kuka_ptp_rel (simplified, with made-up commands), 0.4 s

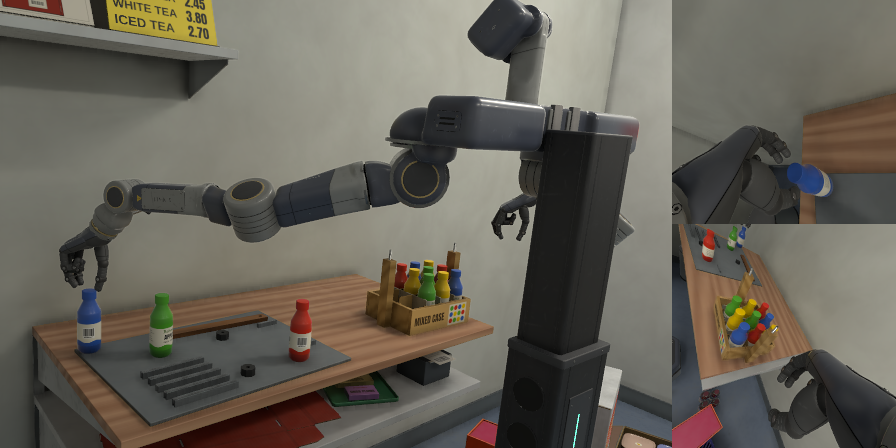R joints 92 66 -57 73 91 -97 -66, 373 -529 247, 0 0 -100, 74 67 0, 38, tips 15 21 124, 24 73 125, 7 73 125, -9 40 66, -21 39 60. L joints 49 76 -63 21 59 -48 2, 628 628 167, 0 0 -100, -84 -54 0, 41, tips 15 -19 125, 24 -75 126, 6 -74 125, -10 -40 66, -21 -39 59. Torso joints 699. Base. Camera -626 956 564, 77 -61 -19, -61 -79 8

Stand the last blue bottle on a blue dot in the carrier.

R: GRIP(37.9)
L: PTP_REL {A1 -1.46, A2 -1.65, A3 0.71, A4 -2.82, A5 -0.05, A6 2.83, A7 -1.39}
L: GRIP(22.1)
L: SET_thumb({thumb_x 0.1, thumb_y -7.0, thumb_z 0.0})
L: SET_index({index_x 0.0, index_y 8.2, index_z 0.0})
L: SET_middle({middle_x 0.0, middle_y 6.9, middle_z 0.0})
